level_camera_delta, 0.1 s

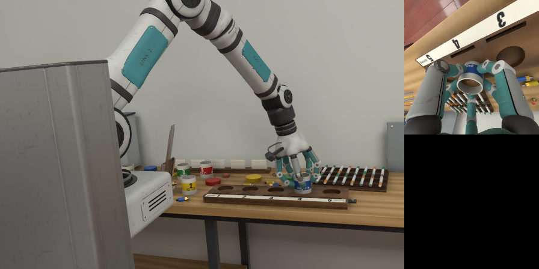R 260 372 1136, 24 97 2, 20 -7 98, 42, tips 0 -30 146, 29 -9 146, 16 23 145, -17 23 146, -28 -9 146. Base. Camera 427, -2 18 98, 100 9 0

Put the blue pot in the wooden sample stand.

R500505500500500500485t500515493i477508488m488484490r512482490l522507489 B500500500
